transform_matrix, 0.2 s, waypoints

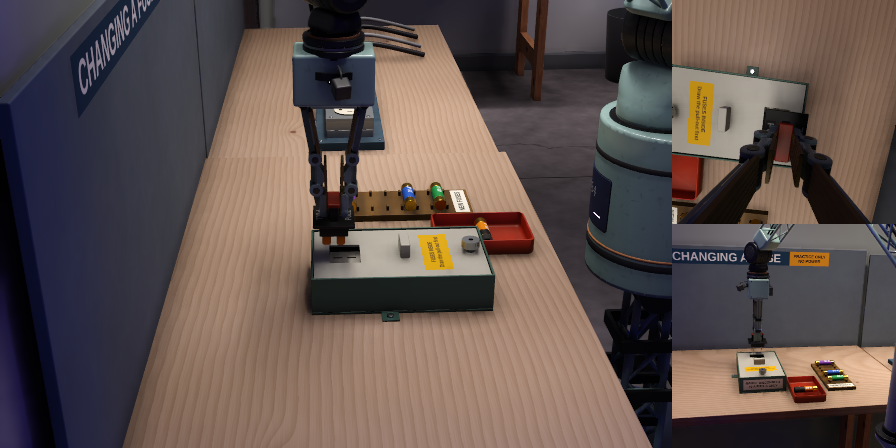R 694 459 155, 2 0 -100, 100 0 2, 17. Camera 703 1812 756, -1 -90 -43, -100 2 -2
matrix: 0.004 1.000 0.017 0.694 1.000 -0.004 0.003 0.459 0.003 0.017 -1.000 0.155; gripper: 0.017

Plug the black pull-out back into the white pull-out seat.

matrix: 0.004 1.000 -0.003 0.678 1.000 -0.004 0.001 0.460 0.001 -0.003 -1.000 0.143; gripper: 0.000
